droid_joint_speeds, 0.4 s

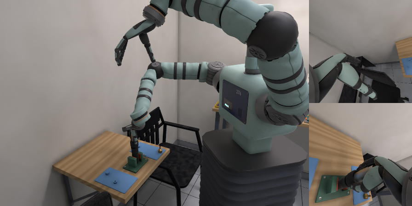R joints 91 44 -105 96 -141 110 -62, 479 -222 150, 0 0 -100, 16 -99 0, 33, tips 11 15 104, 20 61 105, 5 60 105. L joints 135 56 -85 84 135 -106 90, 478 104 612, 0 0 -100, -100 0 0, 81, tips 13 10 103, 18 -89 104, 3 -90 105. Torso joints 325. Base. Camera 546 729 722, -17 -91 -36, -98 20 -3

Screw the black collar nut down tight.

[-0.18, -0.26, 0.27, -0.97, 0.62, 0.64, 0.69, 0.77, 0.000, 0.000, 0.000, 0.000, 0.000, 0.000, 0.000, 0.000, 0.000, 0.00, 0.00, 0.00, 0.01, 0.00, 0.00, 0.00, 0.00, 0.000, 0.000, 0.000, 0.000, 0.000, 0.000, 0.000, 0.000, 0.000, 0.000, 0.000, 0.000, 0.000]
